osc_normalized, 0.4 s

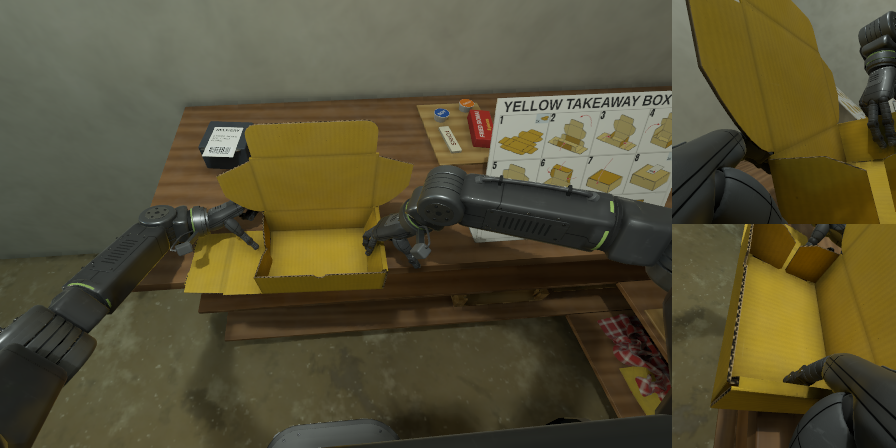R 440 -144 872, -16 -21 -96, 57 78 -27, 81, tips 12 -11 103, 21 91 104, 8 99 103, -9 33 55, -18 33 50. L 546 118 858, -12 -76 -64, -55 59 -59, 81, tips 21 7 104, 20 -89 104, 5 -90 106, -8 -33 56, -17 -32 51. Base. Head -5 53. Camera 124 -5 1420, 59 -5 -80, -8 -100 0

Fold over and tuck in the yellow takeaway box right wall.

[-0.001, 0.009, -0.103, 0.025, -0.017, 0.000, -0.78, 0.000, 0.000, 0.000, -0.003, -0.006, -0.001, -0.007, -0.041, -0.001, -0.003, 0.008, 0.004, 0.000, 0.000, 0.000, -0.002, -0.004, 0.002, 0.000, 0.000, 0.000, -1.00, -0.008, 0.003, -0.004, 0.001, -0.012, -0.004, 0.000, 0.000, 0.000, 0.000, 0.000, 0.000, 0.000, 0.000, 0.000, 0.000, 0.000, 0.000, 0.000, 0.000]
